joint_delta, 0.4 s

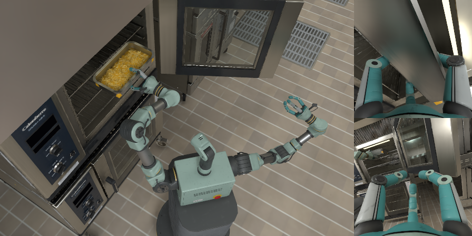R joints 21 54 64 68 -101 123 -135, 360 -615 1162, 71 63 32, 63 -36 -69, 30, tips 0 -23 147, 19 12 147, -20 11 147. L joints 162 19 -132 109 -163 123 62, 515 265 1436, 70 70 11, -8 -8 99, 58, tips 0 37 146, 24 -28 146, -25 -28 146. Torso joints 308. Camera -584 309 2709, 52 -14 -84, -22 -97 2

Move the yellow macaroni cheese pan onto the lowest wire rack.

R497498501500500501496501t500500499i500500500m500500500 L503496491508492499511485t500495499i495517498m505517498 T493
